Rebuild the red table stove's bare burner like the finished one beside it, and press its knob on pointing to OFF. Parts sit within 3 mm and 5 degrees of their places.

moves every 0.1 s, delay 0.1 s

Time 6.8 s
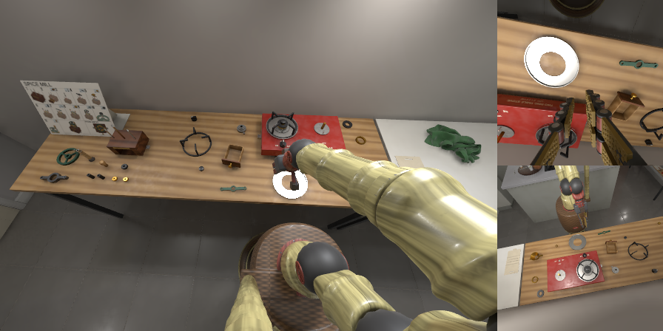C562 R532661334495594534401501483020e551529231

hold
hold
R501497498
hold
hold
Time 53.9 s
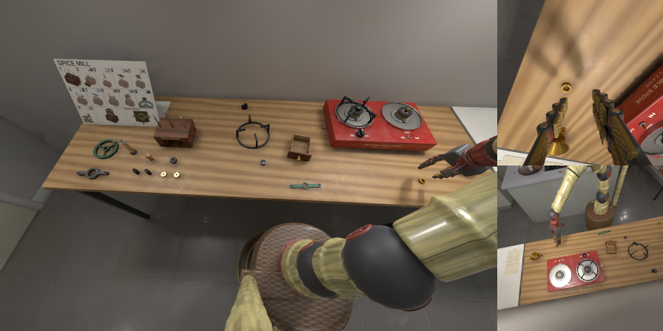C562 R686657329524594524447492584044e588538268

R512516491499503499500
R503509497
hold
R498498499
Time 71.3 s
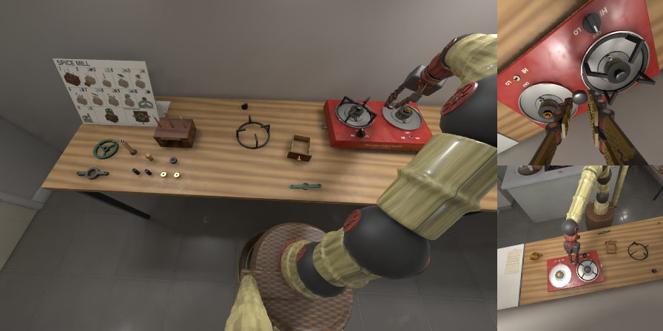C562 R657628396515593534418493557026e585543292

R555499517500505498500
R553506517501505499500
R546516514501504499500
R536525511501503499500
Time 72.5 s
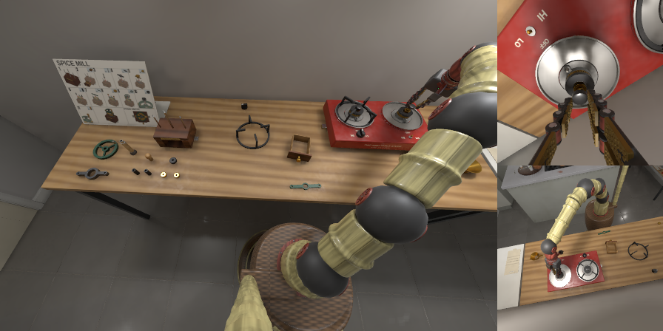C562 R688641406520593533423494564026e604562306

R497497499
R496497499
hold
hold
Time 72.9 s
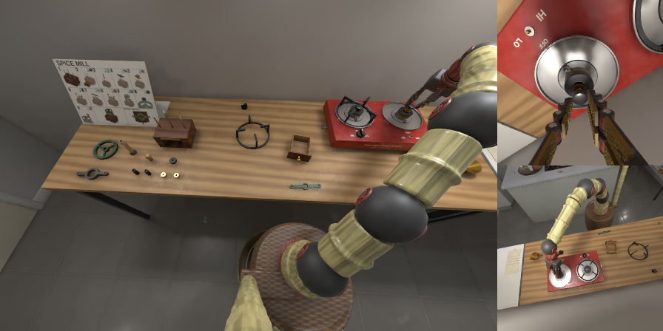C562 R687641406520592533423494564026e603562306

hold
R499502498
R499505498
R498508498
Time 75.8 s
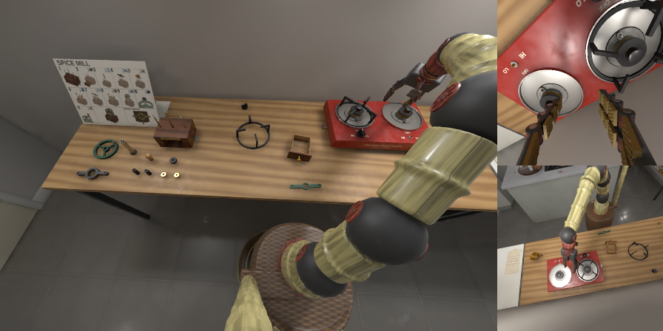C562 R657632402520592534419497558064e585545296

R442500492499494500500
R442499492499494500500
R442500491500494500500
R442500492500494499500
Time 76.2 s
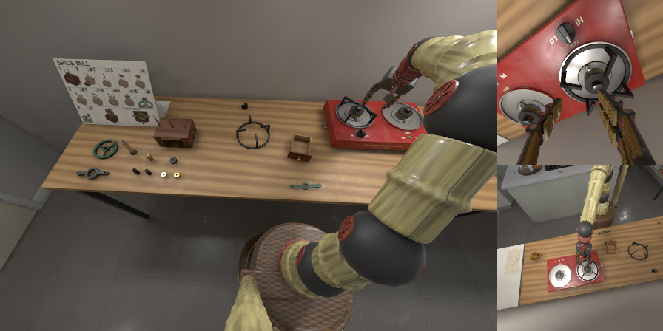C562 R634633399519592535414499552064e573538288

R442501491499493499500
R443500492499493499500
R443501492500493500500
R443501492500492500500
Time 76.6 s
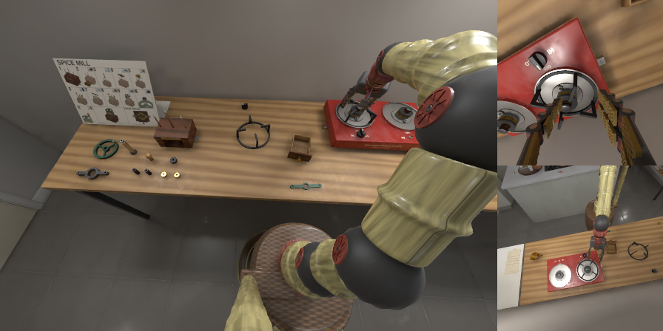C562 R610633396518591536410501544064e563533280

R442500492500492500500
R442500492500492500500
R443501492500491500500
R444501492500491500500
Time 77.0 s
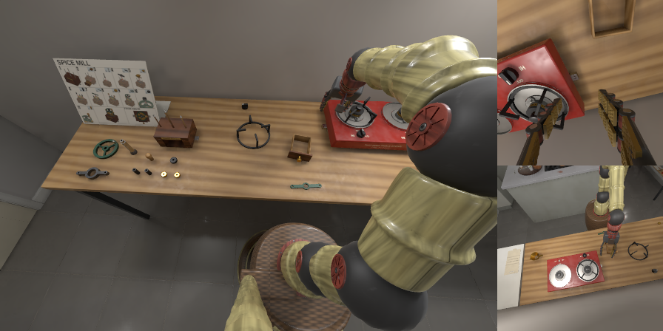C562 R586634393515591538406502533064e555530273

R444500492500491500500
R443500492500491500500
R443501492500490501500
R443501492500489501500
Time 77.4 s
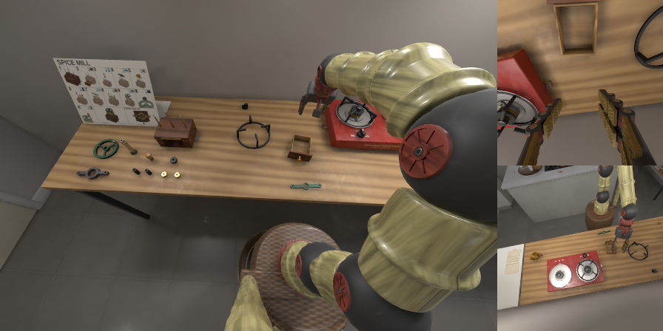C562 R563635390512591540402503521064e550529267

R444501492500489502500
R444501492500490502500
R444500492500490502500
R443500492500489502500
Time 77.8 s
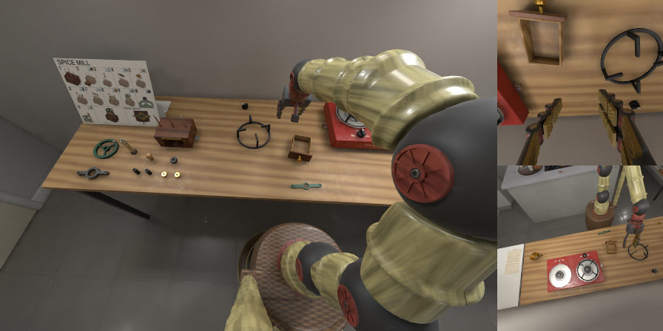C562 R536636386504591542400502505064e546528263

R443501492500489502500
R444502493500489501500
R444504493499489501500
R444507492499489502500
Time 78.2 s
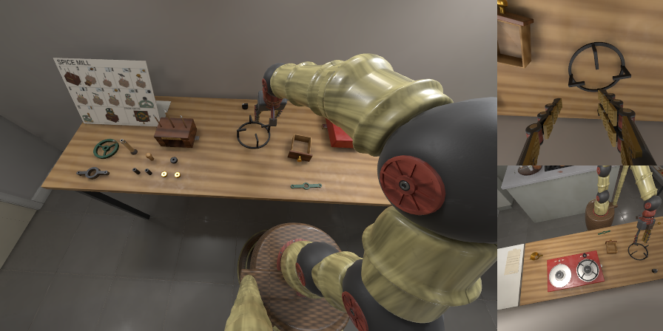C562 R516637383498591542400502491064e543529263

R448513493500490502500
R455520494500492502500
R467524495500494502500
R482523497
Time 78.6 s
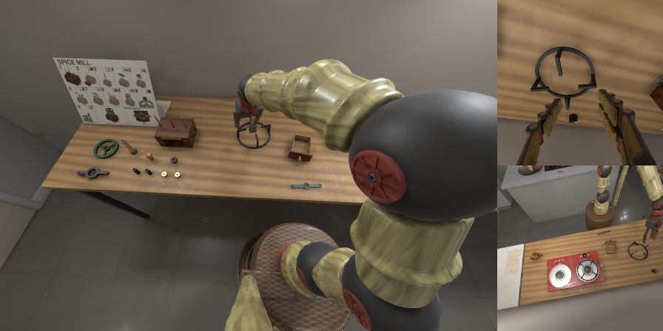C562 R495644381492591541402501479064e539530267

R494516498
R500507499
hold
hold
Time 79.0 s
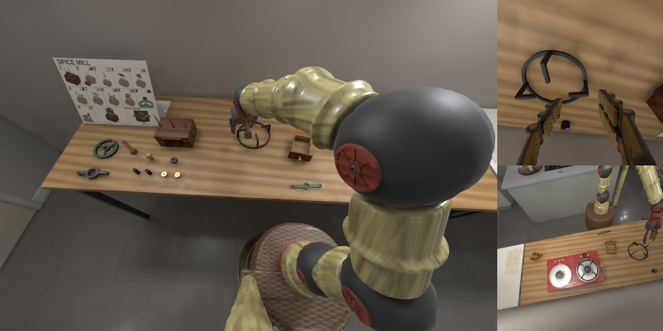C562 R492650380491591541403500477064e536532271

hold
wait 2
R503498499
hold
hold
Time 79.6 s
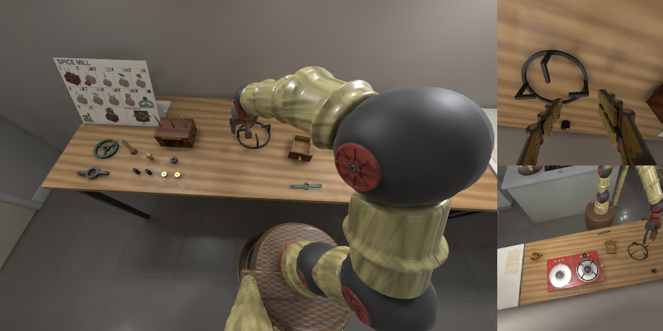C562 R493650380490591540403500477064e536532271

hold
R500506505
R499513510
R499517512
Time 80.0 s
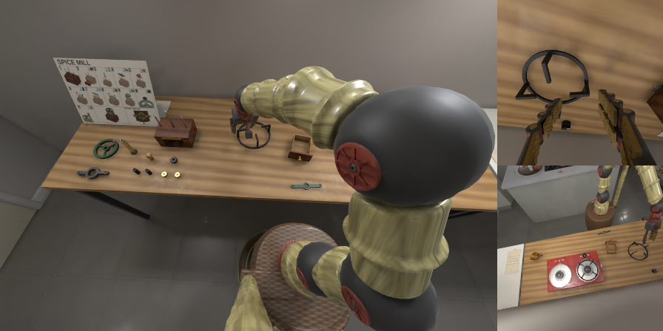C562 R493651381490591541403500477064e536533272

R499515511
R500512507
R500511505
R500511504
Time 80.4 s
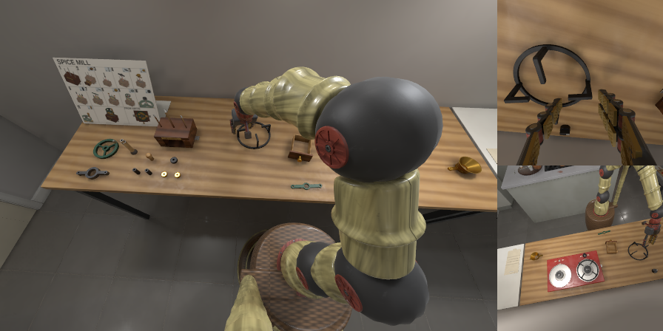C562 R492658385491591540403500477064e533535278

R500511504
hold
R500500500
hold
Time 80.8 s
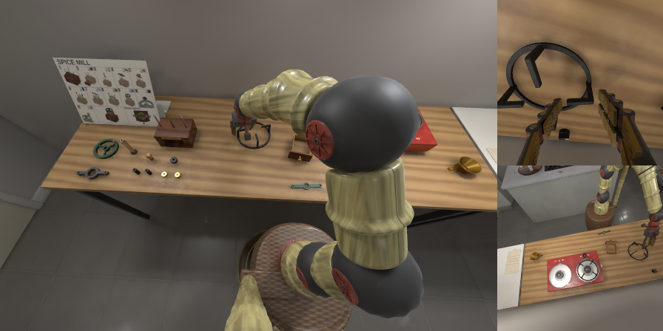C562 R492663387490591540403500477064e532537282

hold
R501498499500500500471
hold
hold
hold
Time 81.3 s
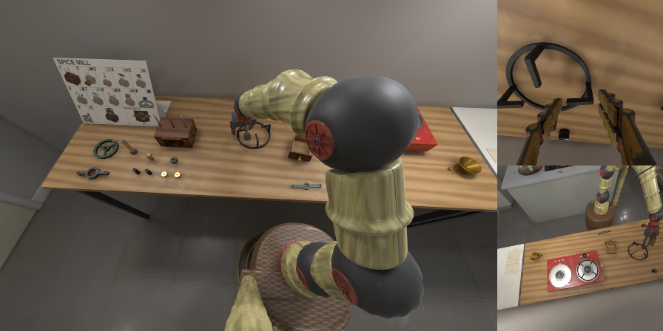C562 R491663387491591540403500477064e532537282

hold
hold
hold
hold
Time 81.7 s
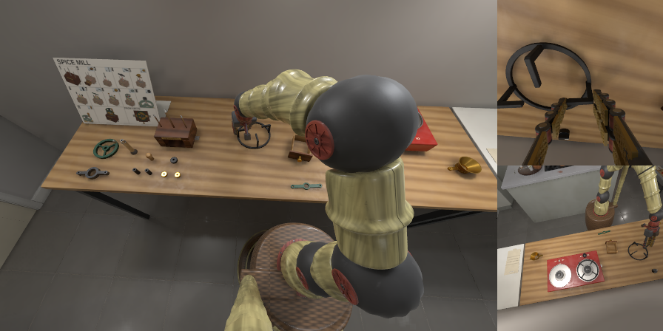C562 R491663387491591540403500477046e532537282

hold
hold
R501497499
R501487499
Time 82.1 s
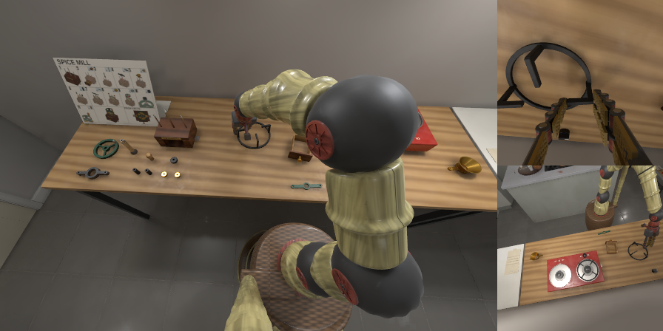C562 R491663387491591540403500477046e532537282

R502473499
R506456501501501500500
R512446501501502499500
R522445503501504499500
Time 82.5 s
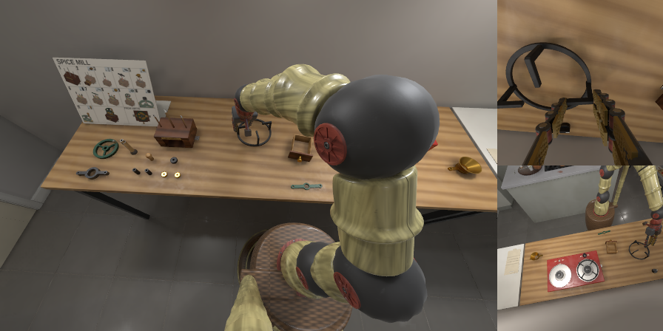C562 R492655387490591540402499478046e534535277

R531449504500506499500
R540458506500507499500
R546463508501509499500
R552471508501510499500
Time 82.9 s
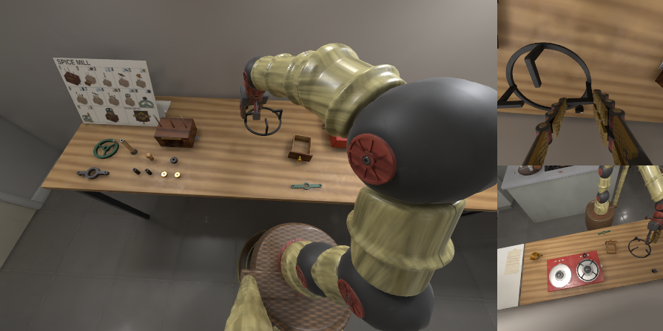C562 R506633390494591540401499487046e541529269

R554475507501511499500
R556481507501511498500
R557484508501511498500
R558487508500511498500
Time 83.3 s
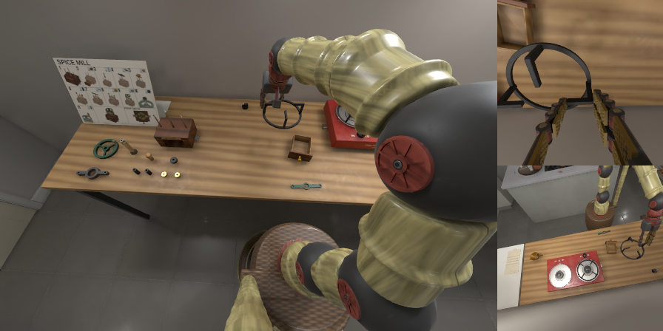C562 R525626393499591541400499500046e544528266

R558490508500511499500
R558492508500511499500
R559492508501511498500
R559492507501511498500
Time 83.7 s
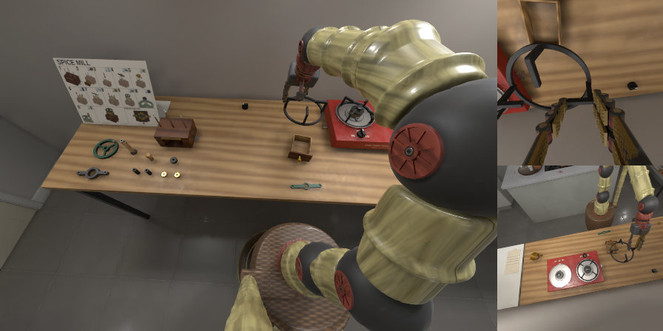C562 R550622397505591540402498517046e549528269

R559493507500511498500
R559493508500511498500
R559493508500511498500
R558493508500510498500
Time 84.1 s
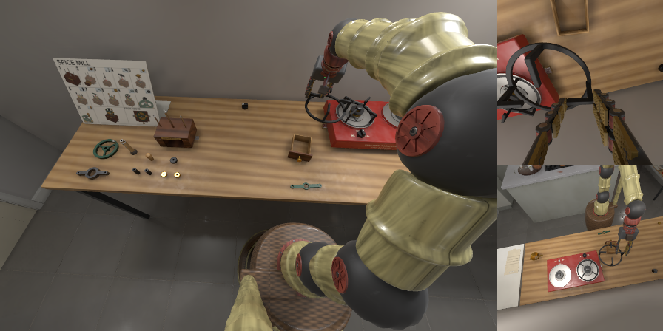C562 R571621400511591539405499530046e552529272

R558493507500510498500
R558493508501510498500
R558493507501510499500
R558492507500509499500
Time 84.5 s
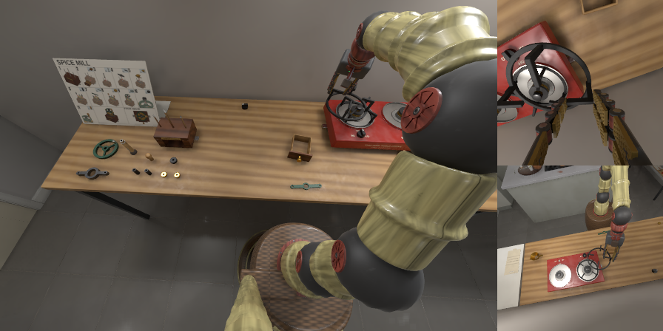C562 R597619404518591537411499545046e559532281

R558492508500508498500
R557493508500508498500
R556493508500508498500
R556492507500508498500
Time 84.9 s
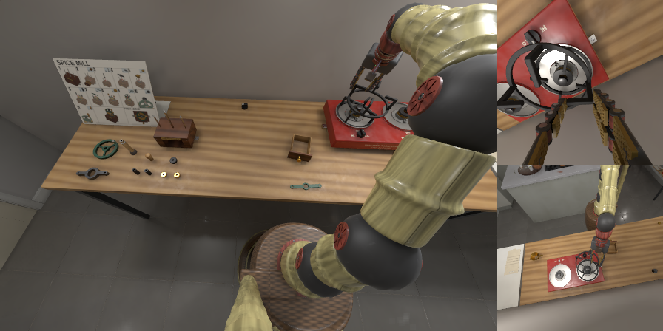C562 R618617407521591535416499554046e565535287

R557493507500508498500
R556494507501508498500
R556497508501507498500
R555500508500507498500
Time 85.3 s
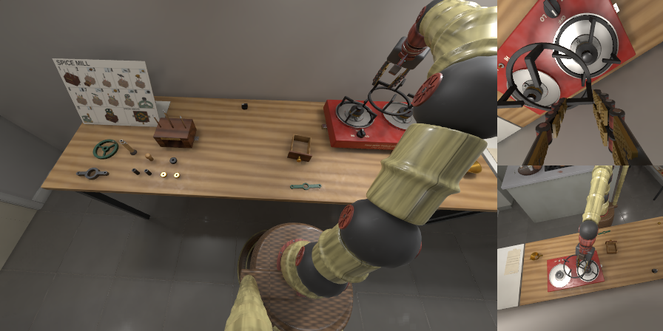C562 R644616411525591532423499564046e578543298

R554505507500506498500
R551514507500506498500
R547522506500505499500
R536531504500504499500
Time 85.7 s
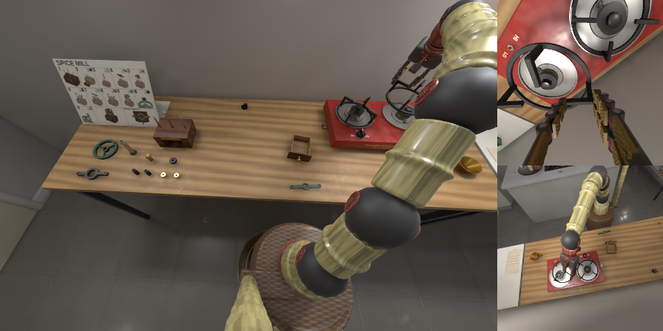C562 R664619414528591530428499570046e587551305

R525535503500503498500
R511531500
R502521499
R498510498
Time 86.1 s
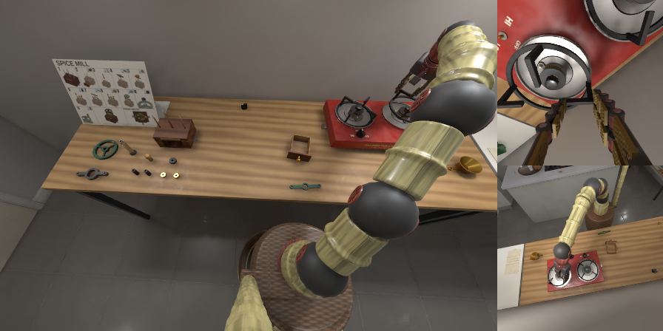C562 R676634416529591528432499573046e594560310

hold
R498497499
hold
hold
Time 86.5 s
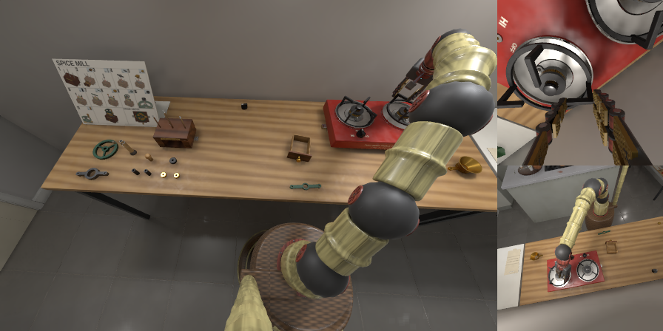C562 R676638416530591529432499573046e595561311

hold
R497496499
R496496498
hold
hold
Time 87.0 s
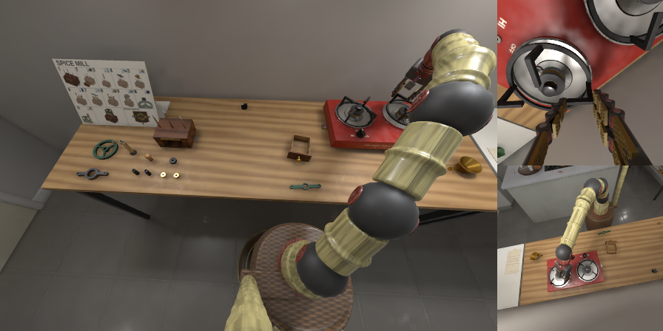C562 R676638416530591529432499573046e594560310

R499496499499500499500
hold
R499498499
R499504498
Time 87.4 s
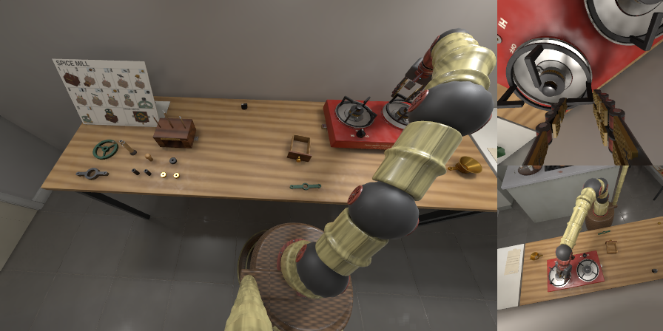C562 R676638416530591528432500573046e594561311

R499509498
R499509498
R498506499
R498504499
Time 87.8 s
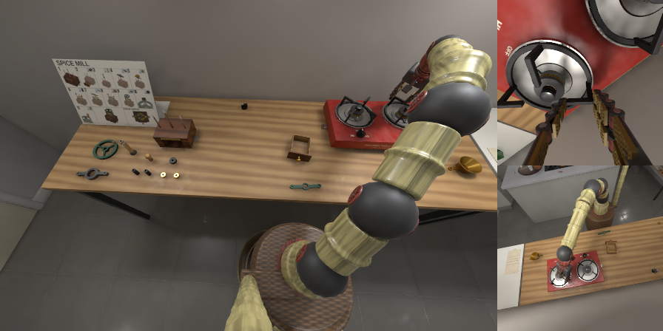C562 R676642416530591528432500573046e595562311

R498503498
hold
R499497498
hold
hold
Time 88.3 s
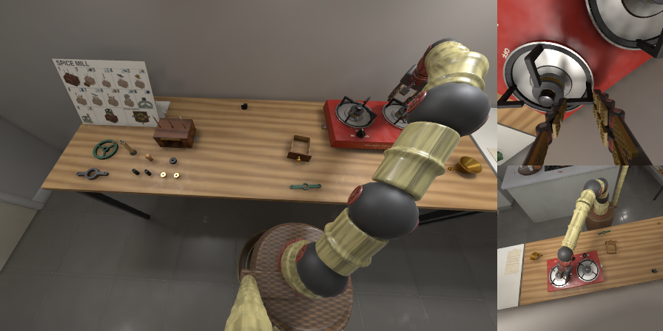C562 R676644416530591528432500573046e595562311

R499498499500500500511
hold
hold
hold
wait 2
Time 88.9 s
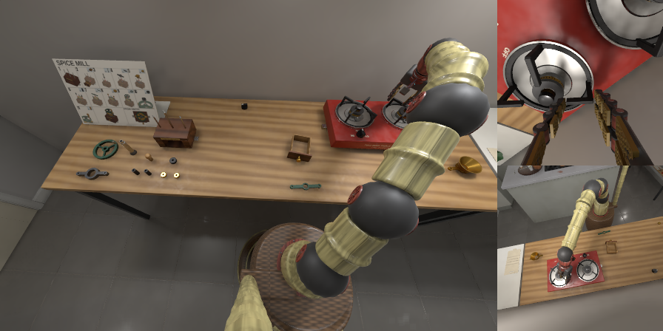C562 R676644417530591528432500573055e595562312

R499495499
R498485499500499500500
R494473499499497499473
R481465500498491498500
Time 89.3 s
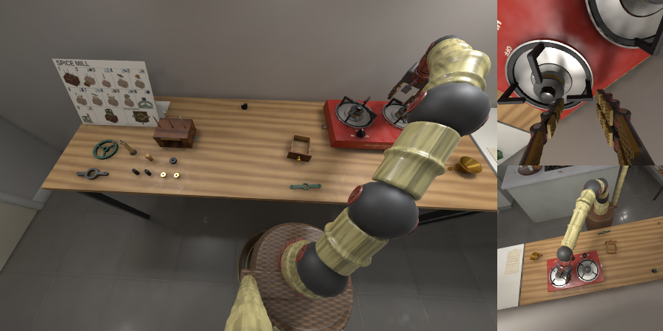C562 R675639416530591528430501572057e594561311

R466466502498486497500
R453475503498483496500
R447486504497482497500
R446494505497481497500
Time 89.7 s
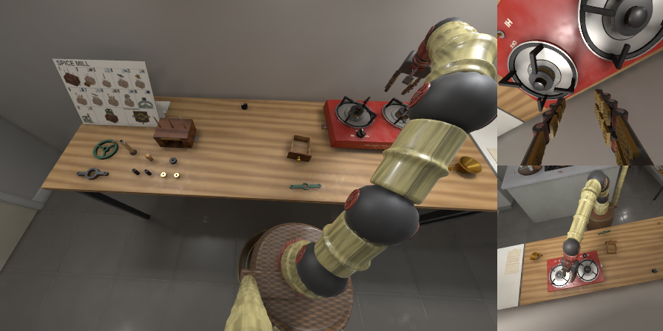C562 R659629418528591532416507554044e585552307

R447497505498481497500
R447500504498481496500
R446500503498481496500
R446502504498481497500
